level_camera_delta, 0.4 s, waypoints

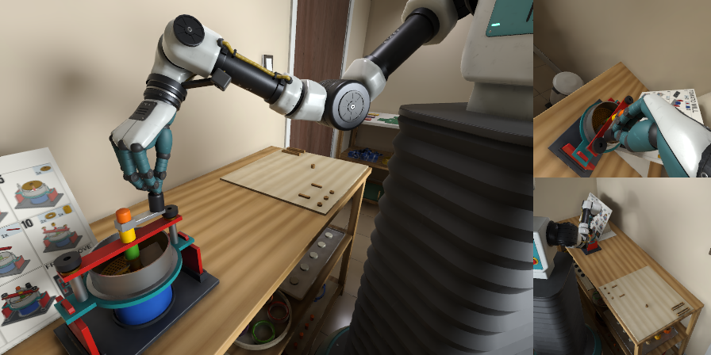R -187 193 387, -2 100 0, -41 -1 -91, 0, tips 15 43 124, 24 50 124, 6 49 124, -10 40 62, -21 40 56. Base. Camera 425, 1 41 91, 100 -2 0

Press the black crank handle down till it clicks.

R503523502501500498501t500506498i499498499m500498499r500501499l500500498 B500500500
